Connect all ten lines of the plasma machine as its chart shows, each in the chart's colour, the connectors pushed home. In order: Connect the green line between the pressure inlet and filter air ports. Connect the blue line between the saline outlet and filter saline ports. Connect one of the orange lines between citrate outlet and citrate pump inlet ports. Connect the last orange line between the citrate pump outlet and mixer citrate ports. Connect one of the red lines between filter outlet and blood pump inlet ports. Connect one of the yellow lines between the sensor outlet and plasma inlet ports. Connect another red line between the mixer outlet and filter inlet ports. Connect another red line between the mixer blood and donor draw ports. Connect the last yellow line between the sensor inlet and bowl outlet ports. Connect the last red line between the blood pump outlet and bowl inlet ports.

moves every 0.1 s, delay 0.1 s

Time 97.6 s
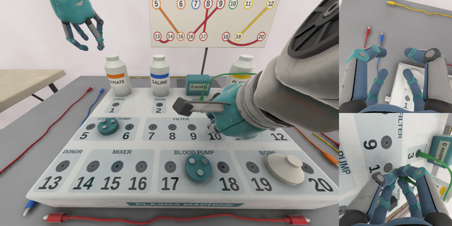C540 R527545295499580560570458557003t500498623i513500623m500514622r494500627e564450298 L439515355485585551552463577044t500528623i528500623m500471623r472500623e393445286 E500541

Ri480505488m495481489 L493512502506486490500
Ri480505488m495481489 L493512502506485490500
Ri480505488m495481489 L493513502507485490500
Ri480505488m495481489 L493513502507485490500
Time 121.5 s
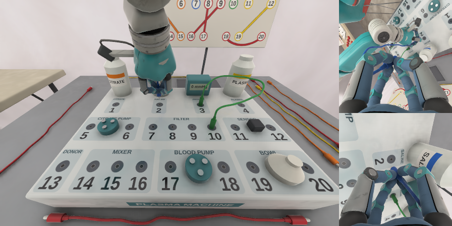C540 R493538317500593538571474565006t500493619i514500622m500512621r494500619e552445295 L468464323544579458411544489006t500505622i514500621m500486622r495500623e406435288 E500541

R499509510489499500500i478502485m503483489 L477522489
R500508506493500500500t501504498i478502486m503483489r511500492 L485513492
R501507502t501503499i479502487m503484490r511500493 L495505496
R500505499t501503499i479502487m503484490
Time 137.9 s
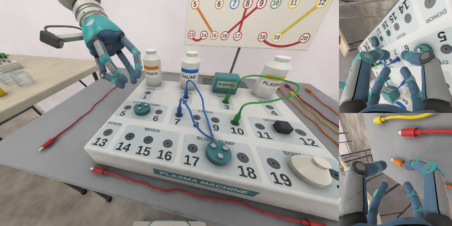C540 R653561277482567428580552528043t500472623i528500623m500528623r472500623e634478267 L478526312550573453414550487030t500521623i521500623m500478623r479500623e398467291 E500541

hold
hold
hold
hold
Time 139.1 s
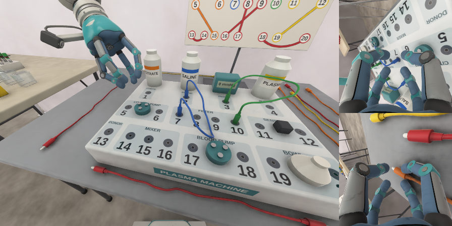C540 R651568269483566427580553530027t500479621i519500621m500519621r481500621e636479264 L478526312550573453414550487030t500521623i521500623m500478623r479500623e398467291 E500541

R500503498i508500503m500508503
Ri511500504m500511504
Rt500501501i507500503m500507503r501500502
Rt500504500i505500502m500505502r503500500
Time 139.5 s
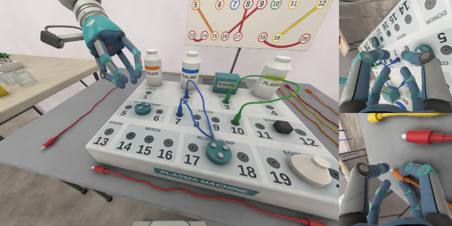C540 R651569269483567427580553530027t500477623i517500621m500518621r478500623e636480264 L478526312550573453414550487030t500521623i521500623m500478623r479500623e399467291 E500541

Rt500505500r505500500
Rt500504500r505500500
Rt500504500m500504502
Rt500504500r505500500
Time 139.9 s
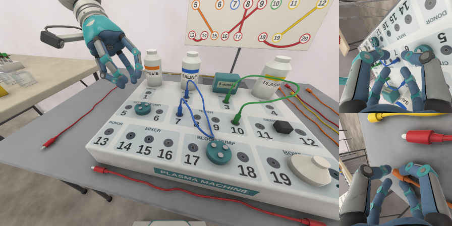C540 R651569269483567427580553530022t500482623i517500621m500518621r483500623e636479264 L478526312550573453414550487030t500521623i521500623m500478623r479500623e399467291 E500541

Rt500504500r505500500
Rt500504500r505500500
Rt500504500r505500500
Rt500504500r506500500
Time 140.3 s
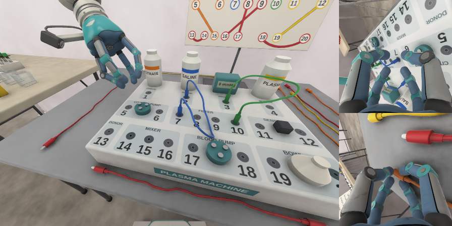C540 R651569269483567427580553530017t500487623i517500621m500518621r489500623e636479264 L478526312550573453414550487030t500521623i521500623m500478623r479500623e399467291 E500541

Rt500504500r506500500
Rt500504500r506500500
Rt500504500r505500499
Rt500505500r504500499
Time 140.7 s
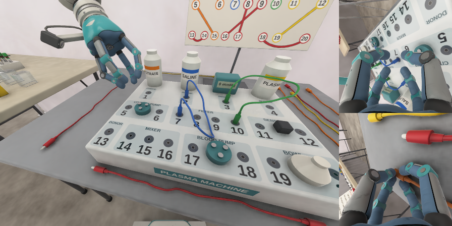C540 R651569269483567427580553530013t500491623i517500621m500518621r493500624e636479264 L478526312550573453414550487030t500521623i521500623m500478623r479500623e399467291 E500541

Rt500506500r503500499
Rt500504497i499500500m500499500r508500496
Rt500506495i495500498m500494498r513500492
Rt500513489i485500492m500484492r523500483
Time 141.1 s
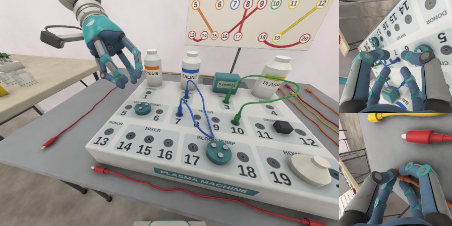C540 R651569269483567427580553530011t500493624i517500621m500517621r494500625e636479264 L478526312550573453414550487030t500521623i521500623m500478623r479500623e399467291 E500541

Rt500519486i477500486m500477486r530500475
hold
hold
hold
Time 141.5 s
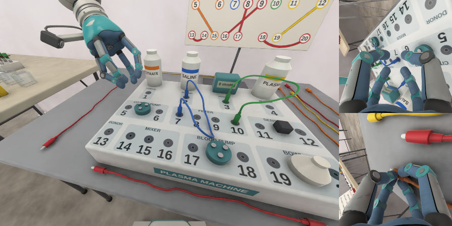C540 R651569269483567427580553530005t500495621i515500620m500514620r495500623e636480264 L478526312550573453414550487030t500521623i521500623m500478623r479500623e399467291 E500541

hold
hold
R500493499 L500498499502502499500t500506500i506500500m500494500r494500500
R500483499 L500497499505504497500
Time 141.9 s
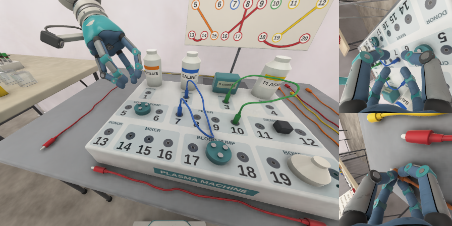C540 R651569269483566427579553530005t500495621i515500620m500514620r495500623e636480264 L478526312549573453414550487030t500522623i522500623m500478623r478500623e399467291 E500541

R500467499501500500500t500514490i482500490m500483490r526500480 L500495499508506495500
R499454501502500500500t500511493i486500493m500488494r522500485 L499495499511509493500
R501447506503500500500 L499494499513510492500
R503447512504499500500m500487493e505465487 L499494499514510491500
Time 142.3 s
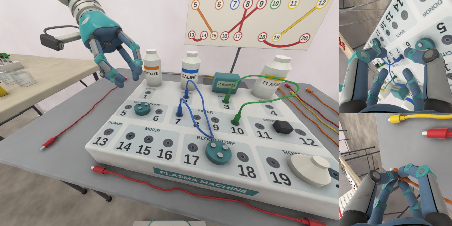C540 R651553269483568429580552531005t500495622i515500620m500514620r495500624e640468259 L477525312551575458418557504041t500527623i527500623m500473623r473500623e396467290 E500541

R504448518505499500500e502471492 L499494499514511491500
R505450523506499500500 L499495500513511491500
R507452527507498500500 L500494500513511491500
R508454529507498500500 L499494499513511492500
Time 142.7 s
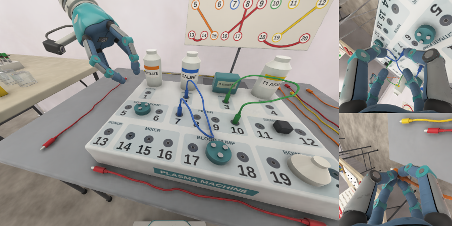C540 R653531279485574435579549537006t500495622i515500620m500514620r495500624e641455254 L477523312555576465429564530042t500527623i527500623m500473623r473500623e392467288 E500541

R507455530508498500500 L499494499513510492500
R507455531510498500500 L499494499514511492500
R508455530511498499500 L499494499514511494500
R508455530511497499500 L500495499515511495500
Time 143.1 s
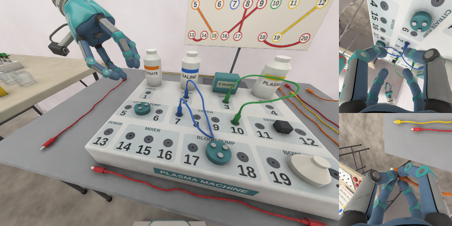C540 R656512293487583445578543546006t500495622i515500620m500514620r495500624e640449255 L477521312558576472444563554042t500527623i527500623m500473623r473500623e389468285 E500541

R507454529513497499500 L500495499515511496500
R506453527515497500500e491483506 L500495499514511496500
R506454520516496500500 L500494499515512496500
R504455515518496499500 L500495499515512496500
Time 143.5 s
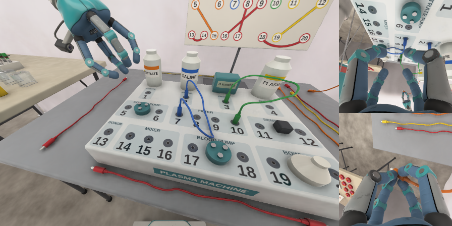C540 R659492306489592463575532557006t500495622i515500620m500514620r495500624e636443259 L477519312559578479459551575042t500527623i527500623m500473623r473500623e386468284 E500541

R502456508518496499500 L499495499515511496500
R500456502518496499500 L499495498515511497500
R497457499518496499500 L500495499515511497500
R494457498518496499500 L500495499515511497500
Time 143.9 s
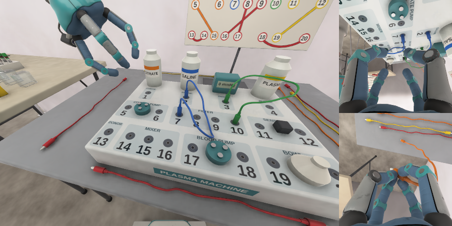C540 R660473310492599489572514568006t500495622i515500620m500514620r495500624e637436251 L477518313560579487476533591042t500527623i527500623m500473623r473500623e384467282 E500541

R490457498518496500500 L499495499514512498500
R486458498518497500500 L499494499514512499500
R481463498518497500500 L500495499515512500500
R477471498518496499500 L500495499515512501500
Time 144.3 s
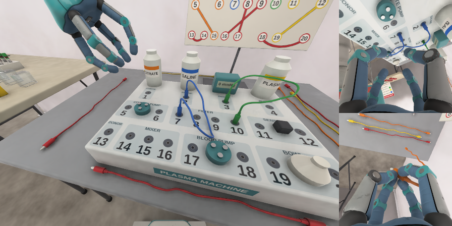C540 R655455310492598516568493573005t500495622i515500620m500514620r495500624e640433240 L477516313560580494494513599042t500527623i527500623m500473623r473500623e382467281 E500541

R472482499517496499500 L500494499515512501500
R468490500515497500500 L500494500514512501500
R464488500514497500500 L500495499514512501500
R460482500513497500500 L500495499515512501500
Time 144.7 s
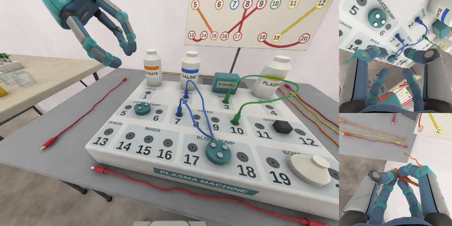C540 R642448311492592539564475573005t500495622i515500620m500514620r495500624e643436228 L477514313558582501512490599042t500527623i527500623m500473623r473500623e381466280 E500541

R456476500512497500500 L500495499515512502500
R454474501510497500500 L499495500514512502500
R450481502508498500500 L499495499514513502500
R447490501507498500500 L500496500514513503500
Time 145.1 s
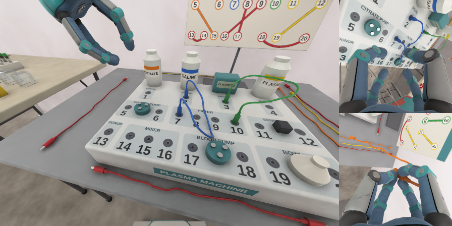C540 R622438311490584554561462570005t500495622i515500620m500514620r495500624e644437226 L476512313556582509531469590042t500527623i527500623m500473623r473500623e380464279 E500541

R447495501506498500500 L500495499513513505500
R447498501504499501500e494488510 L500495499513513506500
R447499502503500501500 L500495499513513505500
R446498501 L499495499512513506500e501492501
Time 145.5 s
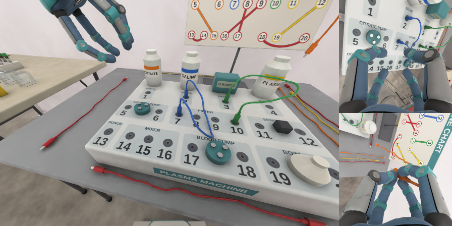C540 R598436312489579560560457568005t500495622i515500620m500514620r495500624e642433229 L476511313552584515551456574042t500527623i527500623m500473623r473500623e381462279 E500541

R446499501 L499495500512513506500e504491502
R446498502 L501495500513513506500
R446499502500499500500 L500495499513513506500
R446498501 L500494499512513506500
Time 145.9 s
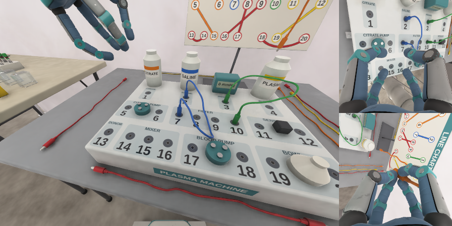C540 R574437313490579560560456567005t500495622i515500620m500514620r495500624e636424239 L476509313548585521568449553042t500527623i527500623m500473623r473500623e382459280 E500541

R447498501e472476524 L500495499512513506500
R447498502e468475523 L500495499511513507500
R446498501e465477524 L499495499510513508500
R446498501e462479524 L500495499510514508500
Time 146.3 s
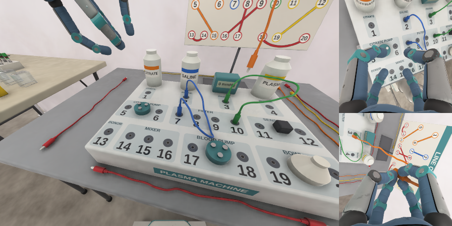C540 R551437313490579560559456568005t500495622i515500620m500514620r495500624e623413250 L476507313543586527582450529042t500527623i527500623m500473623r473500623e383457281 E500541

R446498502e460481522 L501495500510514509500
R446498502e457483520 L500495499509514510500
R447498501e455485517 L500495499509514510500
R448498501e454487515 L500495499509514509500
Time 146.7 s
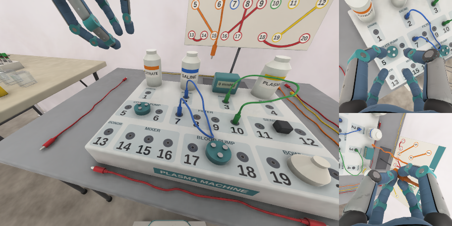C540 R527437314489579560559456568005t500495622i515500620m500514620r495500624e605404260 L476506313537588531592460503042t500527623i527500623m500473623r473500623e385454282 E500541

R450498501e455490512 L500494499509514509500
R452499501 L500495499509513510500
R457499500 L500495500509513510500
R461498500 L500495499508514510500
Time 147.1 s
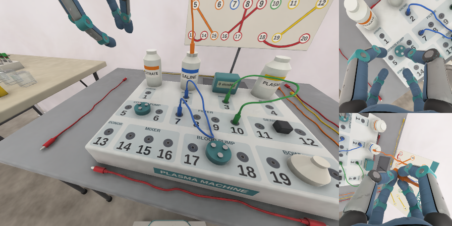C540 R505437315490579560559457568005t500495622i515500620m500514620r495500624e584400265 L476504314531588536595475479042t500527623i527500623m500473623r473500623e388450283 E500541

R466498500 L500494499507515510500
R470498500 L500495499505515511500
R474498500 L500495500505514511500
R479498501 L501495499505514511500
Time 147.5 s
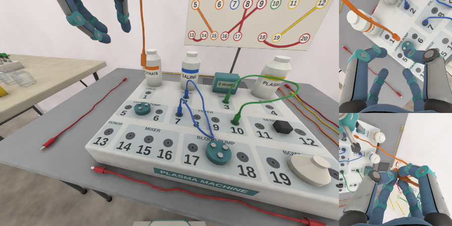C540 R490437315489579560559457568005t500495622i515500620m500514620r495500624e569400268 L476502314524589538590494457042t500527623i527500623m500473623r473500623e391447284 E500541

R483498500 L501494499504514512500
R487499499501500501500 L500494500504514512500e510488502
R491499499 L500495500505515511500
R495498499 L500495499504515511500
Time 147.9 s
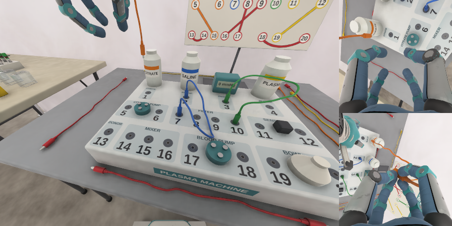C540 R483437315489579561560457567005t500495622i515500620m500514620r495500624e561400268 L476500314517590540578512439042t500527623i527500623m500473623r473500623e395443286 E500541

L500495499504514512500
L500495499504513511500
R500499499 L500496499503510508500
L500497499502506505500
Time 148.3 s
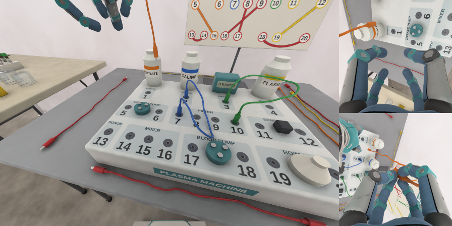C540 R483436315489579561560457567005t500495622i515500620m500514620r495500624e560401268 L475499314510590542560528425042t500527623i527500623m500473623r473500623e398439286 E500541

hold
L500499499501501501500
hold
hold
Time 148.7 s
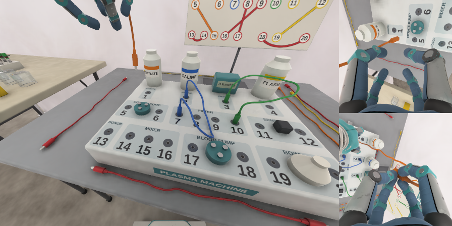C540 R482437315489579561560457567005t500495622i515500620m500514620r495500624e560401268 L475499314509590543556532423042t500527623i527500623m500473623r473500623e399439287 E500541

hold
hold
hold
hold
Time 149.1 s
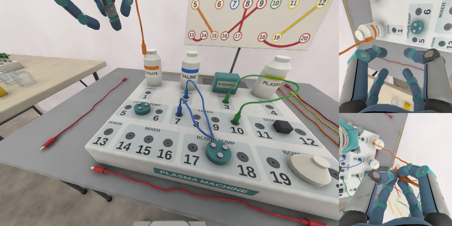C540 R482437315489579561560457567005t500495622i515500620m500514620r495500624e560401268 L475499314509590543556532424042t500527623i527500623m500473623r473500623e399439287 E500541

hold
hold
hold
hold
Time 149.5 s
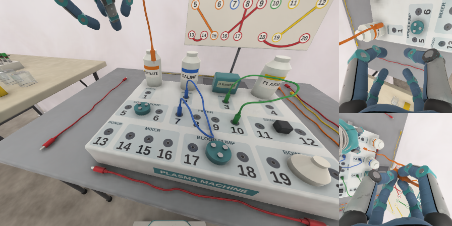C540 R482437315489579561560457567005t500495622i515500620m500514620r495500624e560401268 L475499314509590543556532424042t500527623i527500623m500473623r473500623e399439287 E500541

hold
hold
hold
hold
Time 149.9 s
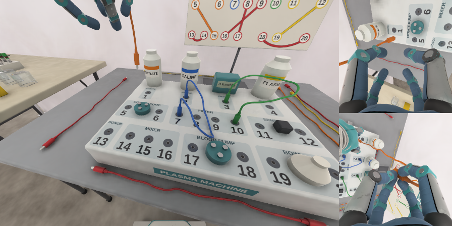C540 R482437315489579561560457567005t500495622i515500620m500514620r495500624e560401268 L475499314509590543556532424042t500527623i527500623m500473623r473500623e399439287 E500541

hold
hold
hold
hold
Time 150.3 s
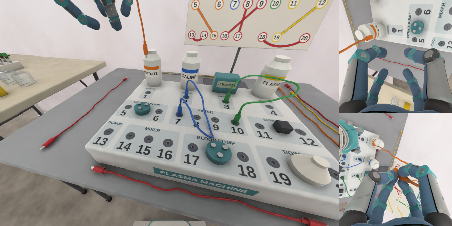C540 R482437315489579561560457567005t500495622i515500620m500514620r495500624e560401268 L475499314509590543556532424042t500527623i527500623m500473623r473500623e399439287 E500541

hold
hold
hold
hold
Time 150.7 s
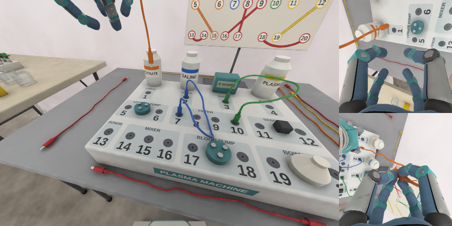C540 R482437315489579561560457567005t500495622i515500620m500514620r495500624e560401268 L475499314509590543556532424042t500527623i527500623m500473623r473500623e399439287 E500541

hold
hold
hold
hold
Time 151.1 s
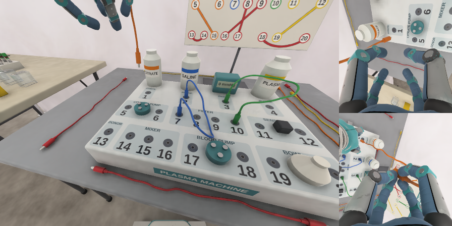C540 R482437315489579561560457567005t500495622i515500620m500514620r495500624e560401268 L475499314509590543556532424042t500527623i527500623m500473623r473500623e399439287 E500541

hold
hold
hold
hold
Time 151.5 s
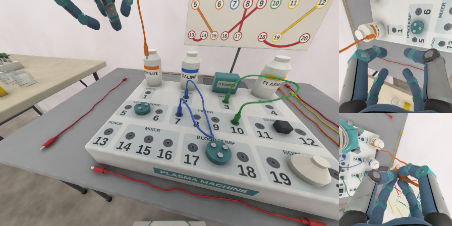C540 R482437315489579561560457567005t500495622i515500620m500514620r495500624e560401268 L475499314509590543556532424042t500527623i527500623m500473623r473500623e399439287 E500541

hold
hold
hold
hold
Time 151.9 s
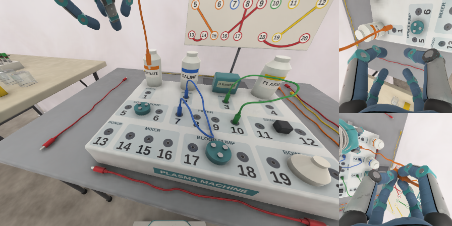C540 R482437315489579561560457567005t500495622i515500620m500514620r495500624e560401268 L475499314509590543556532424042t500527623i527500623m500473623r473500623e399439287 E500541

hold
hold
hold
hold
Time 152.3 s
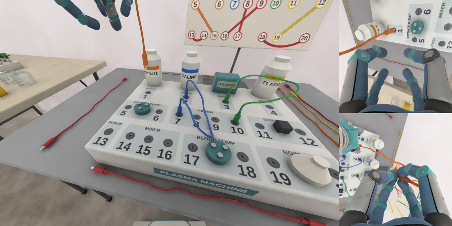C540 R482437315489579561560457567005t500495622i515500620m500514620r495500624e560401268 L475499314509590543556532424042t500527623i527500623m500473623r473500623e399439287 E500541

hold
hold
hold
hold
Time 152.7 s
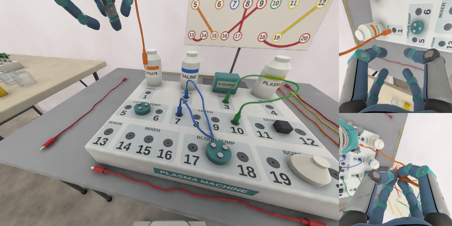C540 R482437315489579561560457567005t500495622i515500620m500514620r495500624e560401268 L475499314509590543556532424042t500527623i527500623m500473623r473500623e399439287 E500541

hold
hold
hold
hold
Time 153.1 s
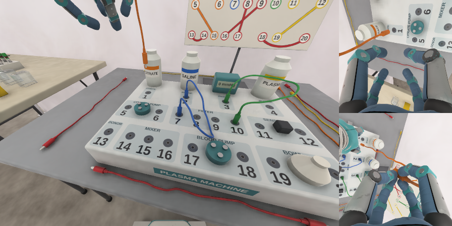C540 R482437315489579561560457567005t500495622i515500620m500514620r495500624e560401268 L475499314509590543556532424042t500527623i527500623m500473623r473500623e400439287 E500541

hold
hold
hold
hold
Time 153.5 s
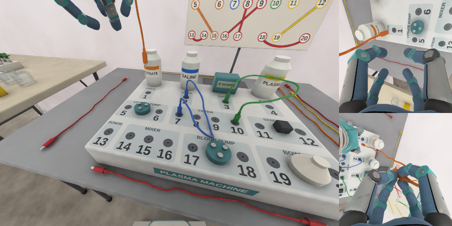C540 R482437315489579561560457567005t500495622i515500620m500514620r495500624e560401268 L475499314509590543556532424042t500527623i527500623m500473623r473500623e399439287 E500541

hold
hold
hold
hold
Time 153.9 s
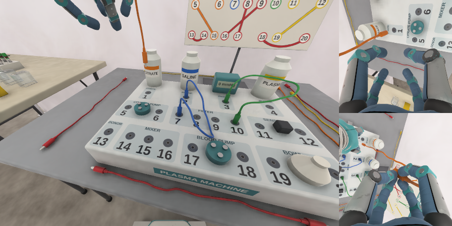C540 R482437315489579561560457567005t500495622i515500620m500514620r495500624e560401268 L475499314509590543556532424042t500527623i527500623m500473623r473500623e399439287 E500541

hold
hold
hold
hold
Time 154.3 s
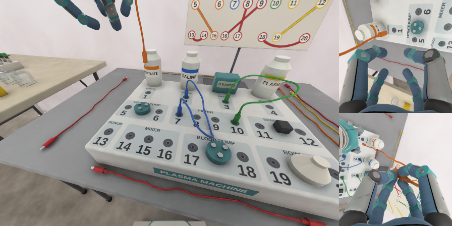C540 R482437315489579561560457567005t500495622i515500620m500514620r495500624e560401268 L475499314509590543556532424042t500527623i527500623m500473623r473500623e399439287 E500541

L503504504501500499500
L506511509503500498500
L510519514505500498500
L513525519507500498500
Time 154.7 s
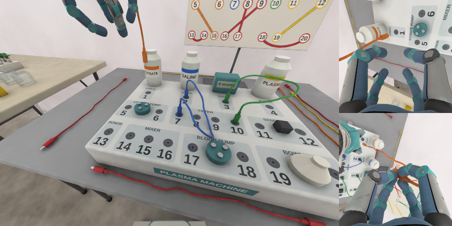C540 R482437315489579561560457567005t500495622i515500620m500514620r495500624e560401268 L477502317510588546557533424042t500527623i527500623m500473623r473500623e400441288 E500541

L513527520507501497500
L511525519507501497500t500496500i496500500m500504500r504500500
L508518516t500494498i492500498m500508498r507500498
L506512513502500499500t500481491i473500487m500526487r526500487
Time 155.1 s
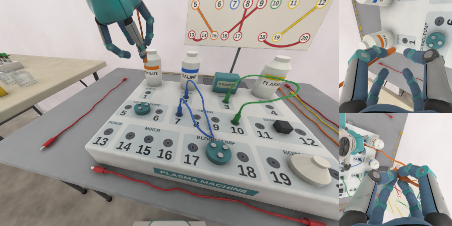C540 R482437315489579561560457567005t500495622i515500620m500514620r495500624e560401268 L482514326513583554557538427038t500525623i526500623m500474623r474500623e405450292 E500541

L504508511t500494498i491500497m500508497r508500497e507506503
L502507510501500500500t500486493i480500489m500519490r519500490e504503502
L502504508t500509505i513500507m500487507r487500507
L501503505i514500506
